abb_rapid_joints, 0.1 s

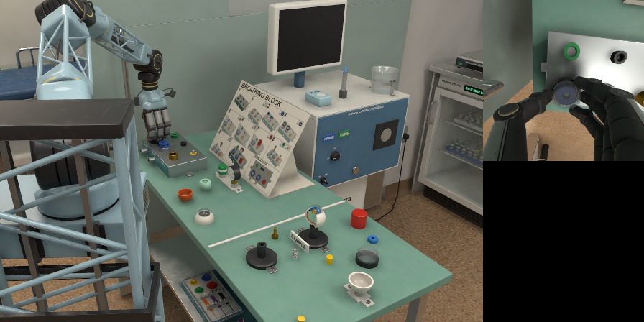R joints -17 65 -36 70 39 57 125, 895 -36 83, 0 0 -100, -86 -51 0, 48, tips 0 -32 175, 30 27 177, 0 39 179, -30 23 176. Torso joints 618. Base. Camera -779 -287 790, 89 -4 -45, -5 -100 0
MoveAbsJ [-16.5,64.6,-36.1,69.9,39.2,57.3,124.7], vmax, fine, tool0;
g_MoveTo 47.6;
Set_thumb [0.0,-31.6,175.3];
Set_index [30.3,26.7,176.6];
Set_middle [0.0,39.3,178.5];
Set_ring [-30.3,23.0,176.0];
Set_torso [618.0];
Set_base [0.0,0.0,0.0];

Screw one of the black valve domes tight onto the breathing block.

MoveAbsJ [-17.9,65.6,-39.4,70.2,43.4,58.1,139.8], vmax, fine, tool0;
g_MoveTo 32.9;
Set_thumb [0.0,-16.6,171.0];
Set_index [30.3,22.2,175.4];
Set_middle [0.0,20.6,174.6];
Set_ring [-30.3,22.9,176.0];
Set_base [0.1,0.0,0.0];
